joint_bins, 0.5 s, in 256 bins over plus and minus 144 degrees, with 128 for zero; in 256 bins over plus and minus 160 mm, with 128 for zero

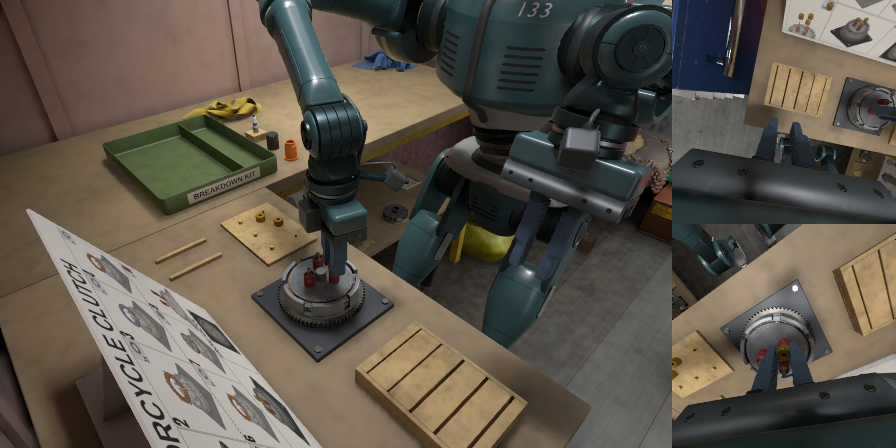R joints 108 4 -124 84 -66 62 86, 463 11 92, 0 0 -100, 30 95 0, 18. L joints 104 67 -91 126 -91 89 -120, 405 258 218, 26 0 -97, 1 -100 0, 18. Torso joints 394. Base. Camera 784 379 515, -54 -61 -58, -74 67 -1

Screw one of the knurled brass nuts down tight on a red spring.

132 125 123 128 134 124 176 1 128 128 128 128 128 128 128 42 128 128 128 128
